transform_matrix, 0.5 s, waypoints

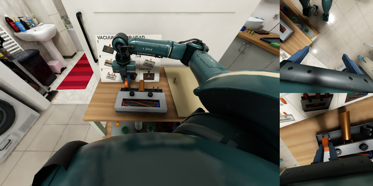R 474 -210 943, 0 0 -100, -61 -79 0, 17. L 364 203 1162, 0 0 -100, 0 100 0, 110. Base. Head -34 49. Camera 94 -44 1301, 55 -37 -75, -57 -82 0
right matrix: 0.792 -0.611 0.004 0.474 -0.611 -0.792 0.000 -0.210 0.003 -0.003 -1.000 0.943; gripper: 0.017
left matrix: -1.000 0.000 0.000 0.364 0.000 1.000 0.000 0.203 0.000 0.000 -1.000 1.162; gripper: 0.110
base: 0.000 0.000 0.000
head: -0.601 0.847

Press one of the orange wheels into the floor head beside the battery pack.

right matrix: 0.787 -0.617 0.003 0.474 -0.617 -0.787 0.001 -0.211 0.002 -0.002 -1.000 0.934; gripper: 0.009
left matrix: -1.000 -0.001 0.000 0.364 -0.001 1.000 -0.001 0.203 0.000 -0.001 -1.000 1.162
head: -0.600 0.847
